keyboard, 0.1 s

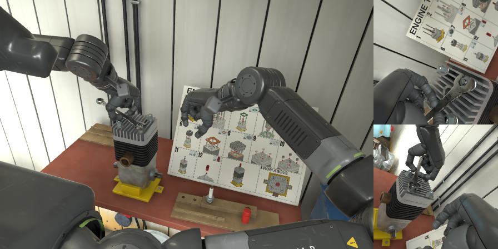R 32 361 580, -18 96 19, -66 -26 71, 16, tips 15 25 124, 15 69 125, 7 43 74, -10 41 66, -21 40 59. L -156 386 657, -21 97 14, -66 -3 -75, 2, tips 20 -33 107, 20 -56 108, 7 -45 62, -10 -43 56, -22 -41 51. Base. Camera 633, 3 52 85, 100 -5 0

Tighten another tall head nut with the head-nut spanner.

R> x1 L> d3 r1 w3 e4 x2
